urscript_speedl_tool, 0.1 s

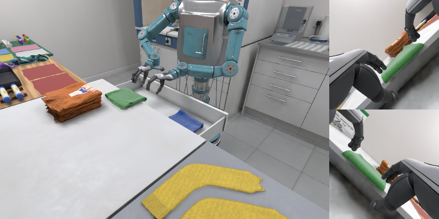R -171 513 1125, -35 80 -49, -46 -60 -65, 62, tips 15 8 125, 21 85 126, 4 85 126. L -72 513 1021, -51 80 -32, 67 60 43, 62, tips 15 -9 124, 21 -85 125, 4 -85 125. Base. Camera 1364, 0 54 84, 100 0 0

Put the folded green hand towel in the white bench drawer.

speedl(in_tool([-0.015, 0.070, 0.090, -0.37, 0.02, 0.01]), a=5) # right
rq_move(91) # right
set_thumb([0.000, 0.000, 0.000]) # right
set_index([0.000, 0.000, 0.000]) # right
set_middle([0.000, 0.000, 0.000]) # right
speedl(in_tool([-0.021, -0.070, 0.091, 0.37, 0.00, 0.00]), a=5) # left
rq_move(91) # left
set_thumb([0.000, 0.000, 0.000]) # left
set_index([0.000, 0.000, 0.000]) # left
set_middle([0.000, 0.000, 0.000]) # left
set_base([0.000, 0.000, 0.00])
